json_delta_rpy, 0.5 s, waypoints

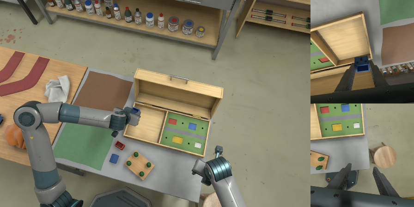R 488 -281 248, 0 0 -100, 0 -100 0, 70. L 633 167 153, 53 7 -85, -13 99 0, 43. Base. Camera 305 -140 1265, 35 19 -92, 48 -88 0

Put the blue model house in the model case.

{"right": {"position": {"x": 0.0, "y": -0.5, "z": -0.1}}, "left": {"position": {"x": 66.5, "y": -211.2, "z": -32.9}, "rotation": {"roll": -0.5, "pitch": 0.3, "yaw": 6.9}, "grip": 0.30}}
